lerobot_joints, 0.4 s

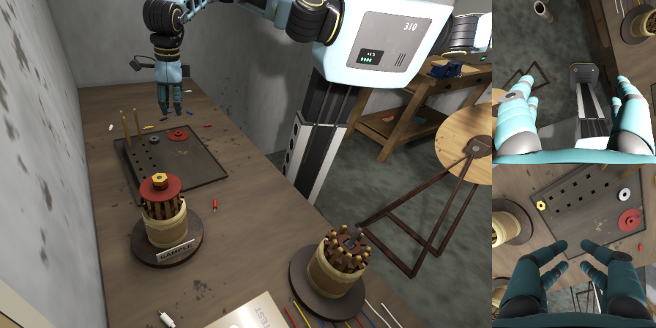R joints 71 132 -86 111 -82 76 -25, 185 -595 1060, 1 0 -100, -100 -6 -1, 17, tips 18 -16 131, 19 17 131, -19 17 131, -19 -17 131. L joints 120 43 -93 104 -64 101 -27, 421 150 1259, 0 0 -100, 0 -100 0, 112, tips 19 66 131, 19 -66 131, -19 -66 131, -19 66 131. Torso joints 808. Base. Camera 819 -469 1390, -76 13 -63, 7 99 11
{"right_j1.pos": 71.3, "right_j2.pos": 132.0, "right_j3.pos": -86.1, "right_j4.pos": 110.9, "right_j5.pos": -81.6, "right_j6.pos": 75.9, "right_j7.pos": -25.3, "right_grip.pos": 15, "right_thumb_x.pos": 18.3, "right_thumb_y.pos": -16.4, "right_thumb_z.pos": 130.5, "right_index_x.pos": 18.6, "right_index_y.pos": 16.9, "right_index_z.pos": 130.8, "right_middle_x.pos": -18.6, "right_middle_y.pos": 17.1, "right_middle_z.pos": 130.5, "right_ring_x.pos": -18.6, "right_ring_y.pos": -16.8, "right_ring_z.pos": 130.6, "left_j1.pos": 120.3, "left_j2.pos": 43.0, "left_j3.pos": -93.1, "left_j4.pos": 103.6, "left_j5.pos": -64.2, "left_j6.pos": 101.4, "left_j7.pos": -27.3, "left_grip.pos": 100, "left_thumb_x.pos": 18.6, "left_thumb_y.pos": 66.1, "left_thumb_z.pos": 131.0, "left_index_x.pos": 18.6, "left_index_y.pos": -66.1, "left_index_z.pos": 131.0, "left_middle_x.pos": -18.6, "left_middle_y.pos": -66.1, "left_middle_z.pos": 131.0, "left_ring_x.pos": -18.6, "left_ring_y.pos": 66.1, "left_ring_z.pos": 131.0, "t1.pos": 807.9, "forward.pos": 0.0, "left.pos": 0.0, "turn_left.pos": 0.0}

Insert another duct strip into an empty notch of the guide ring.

{"right_j1.pos": 74.8, "right_j2.pos": 134.7, "right_j3.pos": -92.2, "right_j4.pos": 92.3, "right_j5.pos": -79.8, "right_j6.pos": 76.5, "right_j7.pos": -61.4, "right_grip.pos": 15, "right_thumb_x.pos": 18.3, "right_thumb_y.pos": -16.4, "right_thumb_z.pos": 130.6, "right_index_x.pos": 18.6, "right_index_y.pos": 16.7, "right_index_z.pos": 130.8, "right_middle_x.pos": -18.6, "right_middle_y.pos": 16.6, "right_middle_z.pos": 130.5, "right_ring_x.pos": -18.6, "right_ring_y.pos": -16.9, "right_ring_z.pos": 130.5, "left_j1.pos": 120.3, "left_j2.pos": 42.9, "left_j3.pos": -93.1, "left_j4.pos": 103.5, "left_j5.pos": -64.3, "left_j6.pos": 101.4, "left_j7.pos": -27.4, "left_grip.pos": 100, "left_thumb_x.pos": 18.6, "left_thumb_y.pos": 66.1, "left_thumb_z.pos": 131.0, "left_index_x.pos": 18.6, "left_index_y.pos": -66.1, "left_index_z.pos": 131.0, "left_middle_x.pos": -18.6, "left_middle_y.pos": -66.1, "left_middle_z.pos": 131.0, "left_ring_x.pos": -18.6, "left_ring_y.pos": 66.1, "left_ring_z.pos": 131.0, "t1.pos": 807.6, "forward.pos": 0.0, "left.pos": 0.0, "turn_left.pos": 0.0}
